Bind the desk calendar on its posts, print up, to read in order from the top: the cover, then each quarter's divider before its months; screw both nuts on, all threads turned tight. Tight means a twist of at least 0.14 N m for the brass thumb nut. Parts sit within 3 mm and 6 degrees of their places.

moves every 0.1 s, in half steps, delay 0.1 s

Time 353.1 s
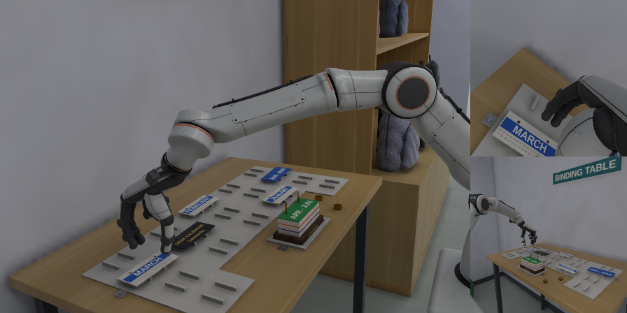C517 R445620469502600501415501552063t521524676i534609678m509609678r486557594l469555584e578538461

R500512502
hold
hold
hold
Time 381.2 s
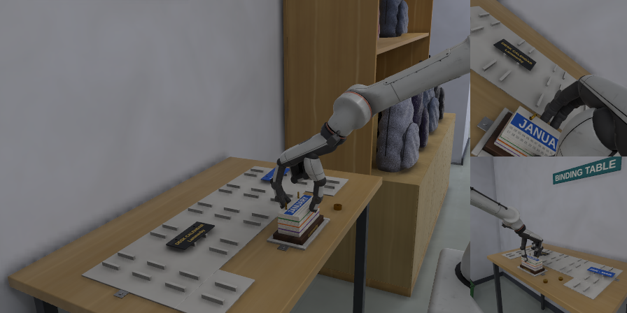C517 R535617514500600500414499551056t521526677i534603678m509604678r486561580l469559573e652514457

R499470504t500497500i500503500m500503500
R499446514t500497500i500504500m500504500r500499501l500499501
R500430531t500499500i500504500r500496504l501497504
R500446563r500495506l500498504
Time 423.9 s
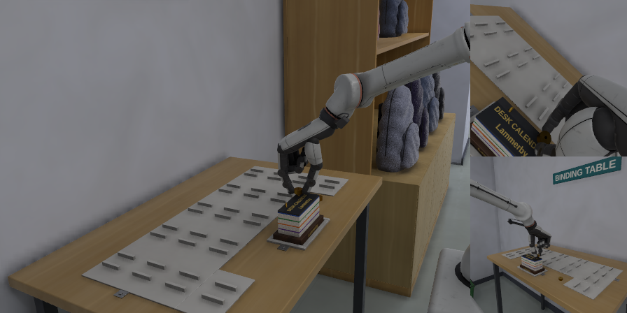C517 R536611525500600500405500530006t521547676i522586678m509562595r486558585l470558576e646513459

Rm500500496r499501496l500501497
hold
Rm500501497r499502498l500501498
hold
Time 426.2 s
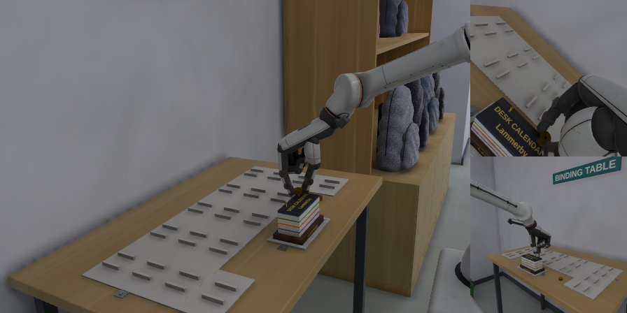C517 R536611525500600500405500530001t510550676i532583679m509563599r486558588l469558579e646513459

Rt511507498i494493498
hold
Rt505499500i498501500
Rt502496499i499503499
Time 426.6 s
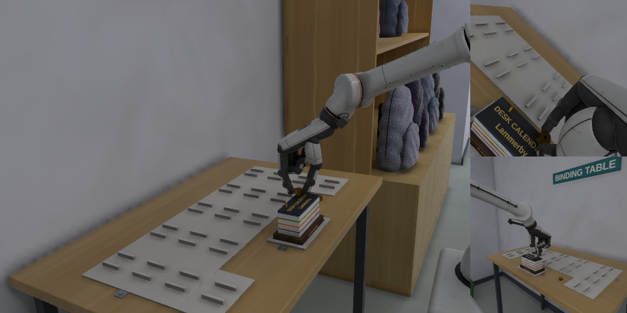C517 R536611525500600500405500530007t519546677i523586679m509563599r486558589l469558579e646513459

Ri500504499l501499501
Rt496498500i505502500
Rt489501500i511499500
Rt484506500i514494500
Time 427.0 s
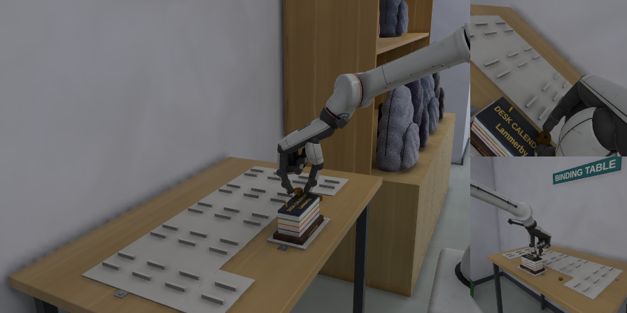C517 R536611525500600500405500530012t520543676i523590678m509563600r486558589l469557580e646513459

Rt486508500i513492500
Rt494509500i506492500
Rt502509500i499491499
Rt507510499i494490498
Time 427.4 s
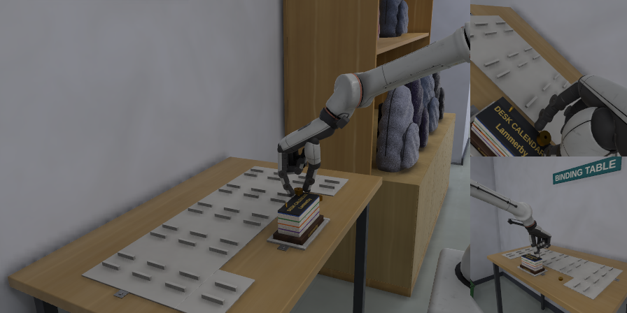C517 R536611525500600500405500530001t503550676i540582679m509563600r486558589l470557580e646513459

Rt509506500i495493498
Ri496494498
Rt509504499i496495497
Rt509504498i495495497
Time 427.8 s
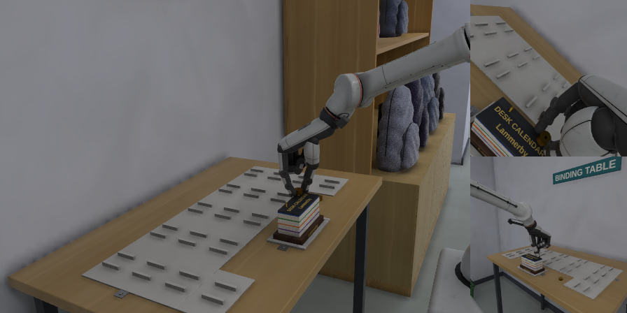C517 R536611525500600500405500530000t506553677i536580679m509563600r486558589l470557580e646513459

Rt510504498i493495497
Rt510504498i493494497
Rt511505498i494494497
Rt510507498i494493498
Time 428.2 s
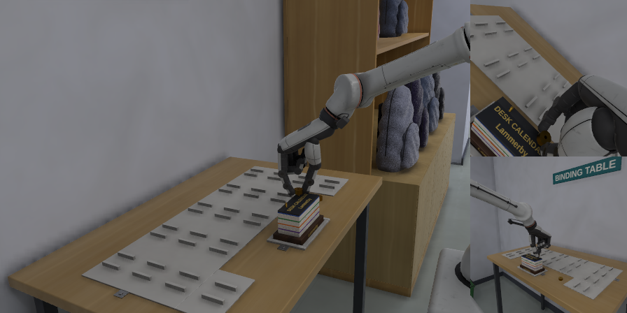C517 R536611525500600500405500530003t513549676i530584679m509563600r486558589l470557580e646513459

Rt509508498
Rt504499500i496500500
Rt502497500i498503500
Rt501495500i499504500
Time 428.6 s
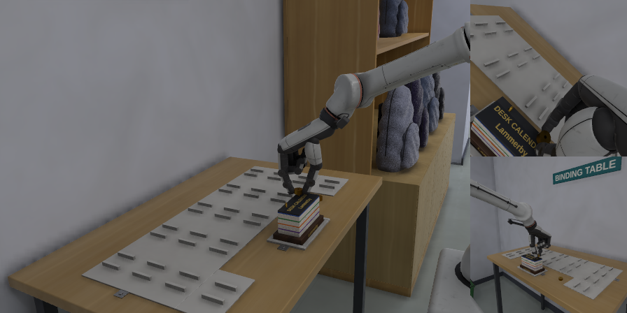C517 R536611525500600500405500530006t520547677i523586679m509563600r486558589l470557580e646513459

Rt498496500i503503500
Rt492499500i509501500
Rt486505500i514496500
Rt485509500i514493500
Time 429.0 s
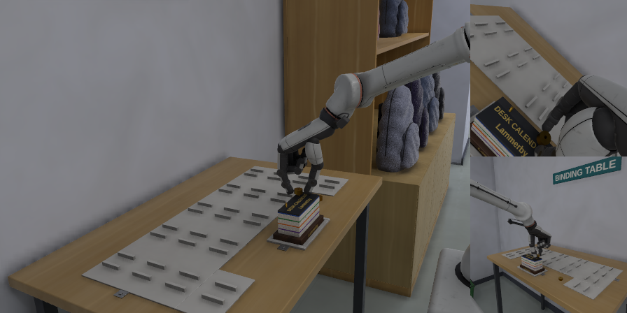C517 R536611525500600500405500530013t518542677i526589679m509563600r486558589l470557580e646513459

Rt490509499i508492499
Rt499509499i501492498
Rt505509499i496491498
Rt508509499i495491498
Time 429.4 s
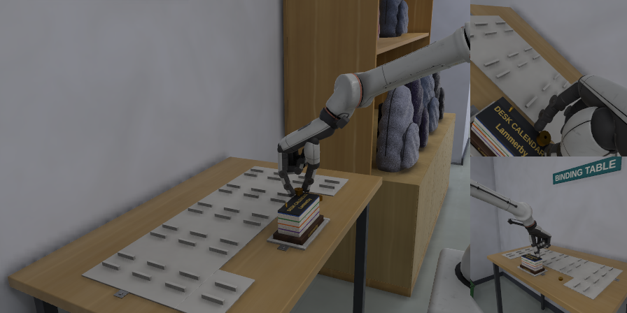C517 R536611525500600500405500530000t504552676i539581678m509563600r486558589l470557580e646513459

Rt507504500i496494499
Rt507504500
Rt509503499i496496498
Rt510503499i494496498
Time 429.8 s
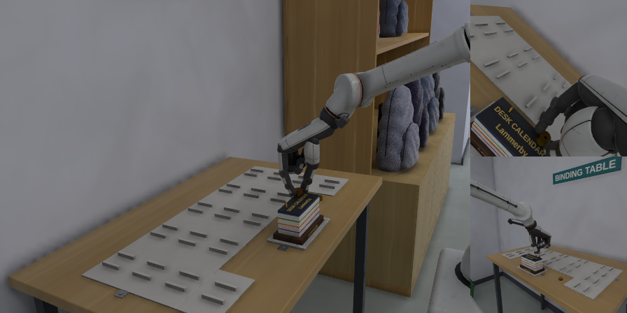C517 R536611525500600500405500530000t507554676i536579679m509563600r486558589l470557580e646513459

Rt511503498i493496497
Rt512504498i493495497
Rt512506498i494494497
Rt511507498i495493498
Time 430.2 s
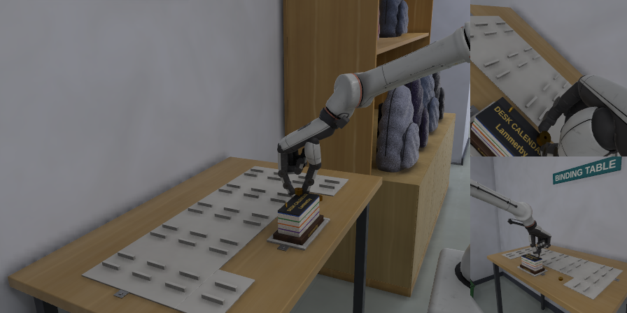C517 R536611525500600500405500530004t512548676i529584679m509563600r486558589l470557580e646513459

Ri497492498
Rt504499500i498501500
Rt502496500i499504500
Rt501496500i501504500
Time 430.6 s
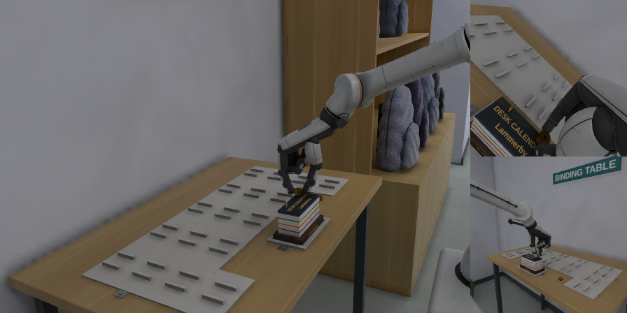C517 R536611525500600500405500530007t520546677i522587679m509563600r486558589l470557580e646513459

Rt495498500i506502500
Rt488502500i512498500
Rt484507500i515493500
Rt488509499i511491499
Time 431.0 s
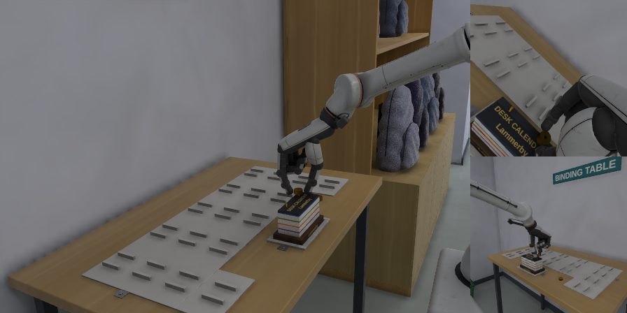C517 R536611525500600500405500530012t515543677i529589679m509563600r486558589l470557580e646513459

Rt495509499i504492499
Rt503509499i497491498
Rt507509499i495491498
Rt508505500i495493499
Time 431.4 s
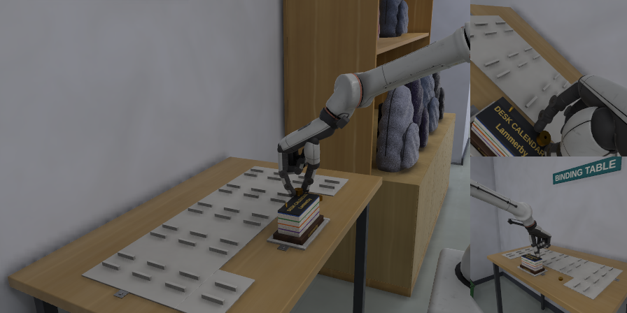C517 R536611525500600500405500530000t505553676i538580678m509563600r486558589l470557580e646513459

Rt508504500i496494499
Rt509504500i496495498
Rt509504499i495495497
Rt510504498i494495497
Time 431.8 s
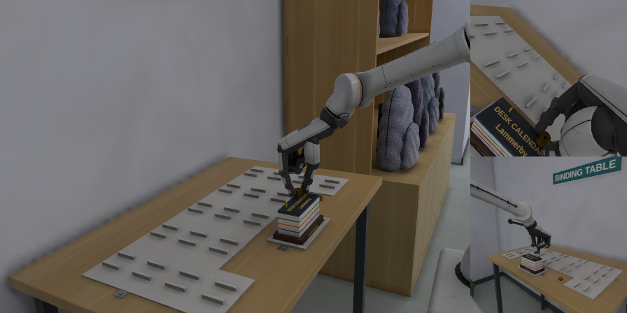C517 R536611525500600500405500530000t508552677i535581679m509563600r486558589l470557580e646513459

Rt511505498i493495497
Rt511506498i493494497
Rt510507497i494493497
Rt509508497
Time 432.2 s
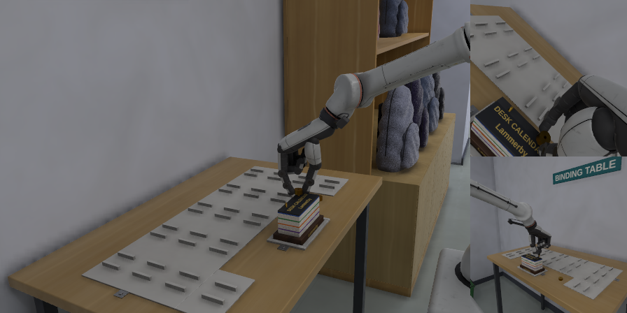C517 R536611525500600500405500530004t515548677i527585679m509563600r486558589l470557580e646513459

Rt504499500i497500500
Rt502496500i499503500
Rt501495500i499505500
Rt497497500i504503500
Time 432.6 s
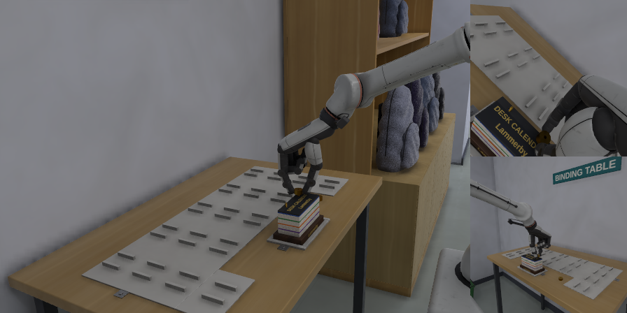C517 R536611525500600499405500530008t520545677i522587679m509563600r486558589l470557580e646513459

Rt490500500i509500500
Rt485505500i514495500
Rt485509500i513492500
Rt492509500i507492500
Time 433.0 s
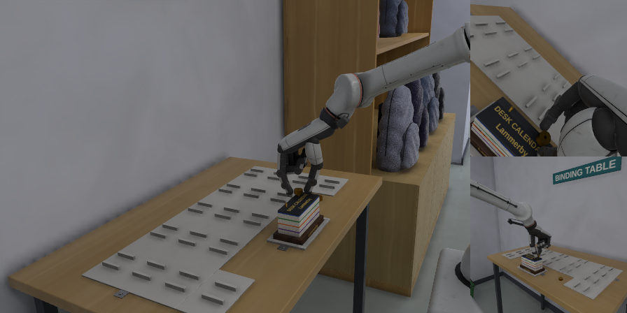C517 R536611525500600500405500530010t511544677i531588679m509563600r486558589l470557580e646513459

Rt500509500i500492499
Rt507509499i496491498
Rt508509499i495491498
Rt507504499i496494498
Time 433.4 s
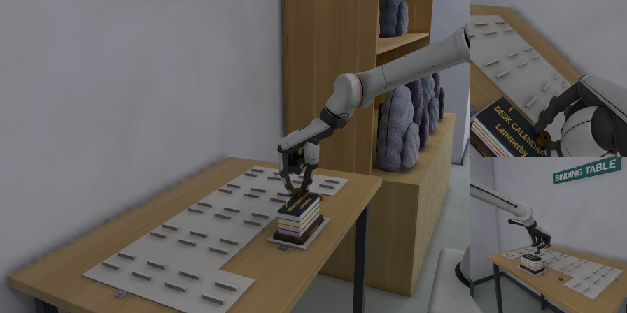C517 R536611525500600500405500530000t505554677i537579678m509563600r486558589l470557580e646513459

Rt508503499i496495498
Rt509503499i495496498
R502500500t510503499i494496498
Rt511504498i494495497
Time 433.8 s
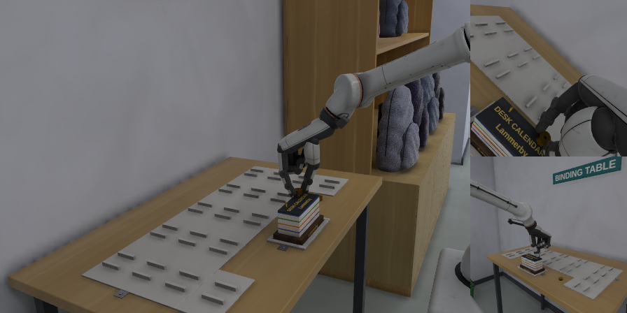C517 R536611525500600500405500530000t508552676i534581679m509563600r486558589l470557580e646513459

Rt512505498i494495497
Rt512506498i494493497
Rt511507498i495493498
hold
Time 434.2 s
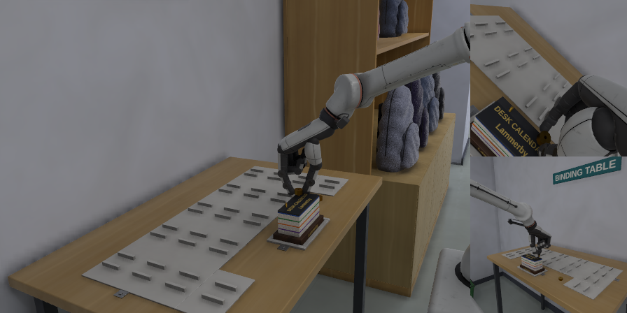C517 R536611525500600500405500530005t515547676i526585679m509563600r486558589l470557580e646513459

Rt503498500i498502500
Rt501496499i499504499
Rt499496499i501504499
Rt493499500i507501500
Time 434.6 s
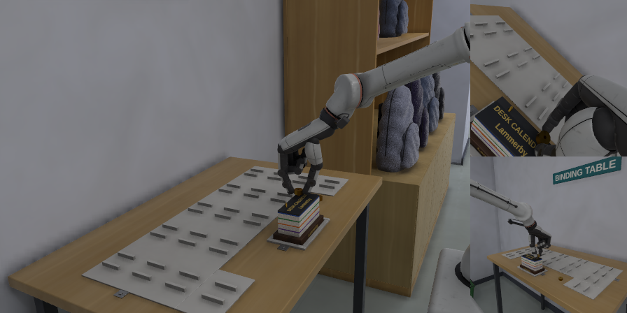C517 R536611525500600500405500530010t520544677i522588679m509563600r486558589l470557580e646513459

Rt487503500i513497500
Rt484508500i515493500
Rt489509500i510492500
Rt497509500i503492499
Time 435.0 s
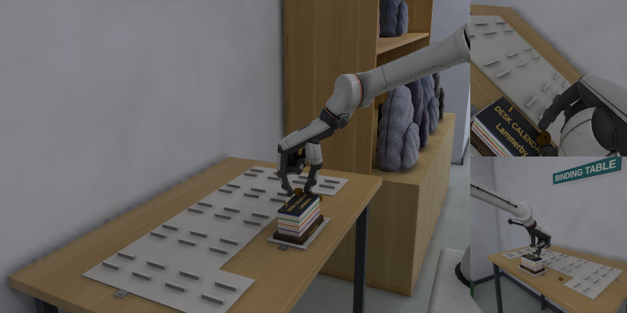C517 R536611525500600500405500530008t508546676i535587678m509563600r486558589l470557580e646513459

Rt505509499i497491498
Rt508509499i495490498
Rt508505500i495493499
Rt508504500i496494498
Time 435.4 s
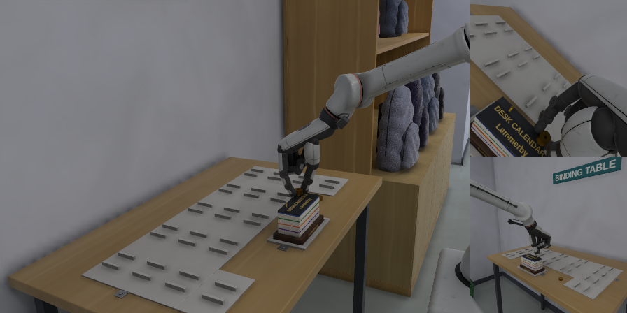C517 R536611525500600500405500530000t505554676i537579678m509563600r486558589l470557580e646513459

Rt509504499i495495497
Rt510504498i495495497
Rt510504498i493495497
Rt511505498i493494497
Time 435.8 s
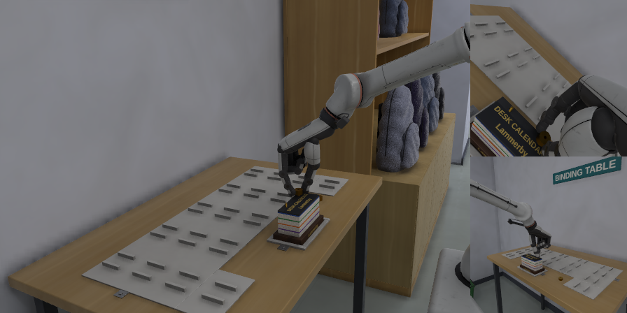C517 R536611525500600500405500530000t509551676i533582679m509563600r486558589l470557580e646513459

Rt511506498i494494497
Rt510507498i495493498
hold
Rt504498500i497501500
